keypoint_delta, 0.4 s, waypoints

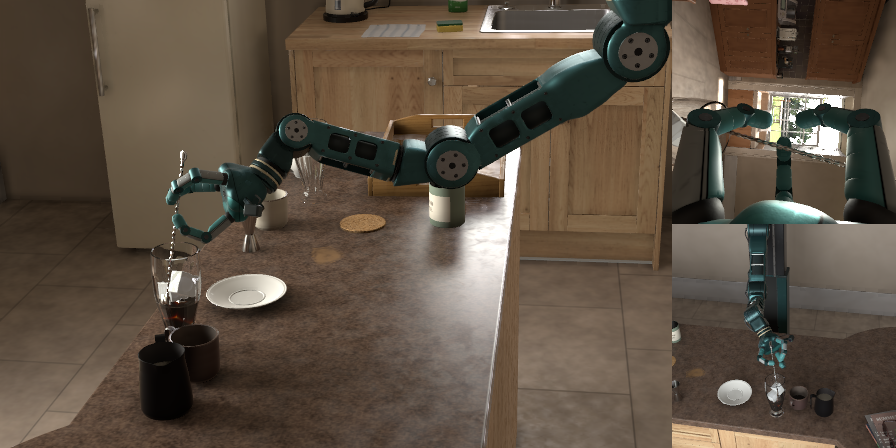R -301 634 1696, -95 7 -30, -20 -88 43, 30, tips 0 -23 137, 20 12 137, -20 12 137. Camera 902, -2 37 93, 100 5 0

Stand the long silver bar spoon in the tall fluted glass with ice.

R560470519501503497499495501t500500500i500500500m500500500
